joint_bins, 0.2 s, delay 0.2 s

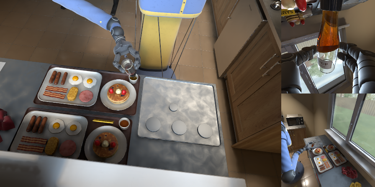R joints -6 67 -64 142 57 -10 -52, 515 -240 192, 95 30 -2, -29 91 29, 52, tips 0 -39 176, 15 35 178, -15 36 178. Torso joints 748. Base. Camera 1116 -227 938, -51 6 -86, -1 100 7

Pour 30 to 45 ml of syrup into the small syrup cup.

128 128 128 128 128 128 128 62 128 128 128 128 128 128 128 128 128 128 128 128 128
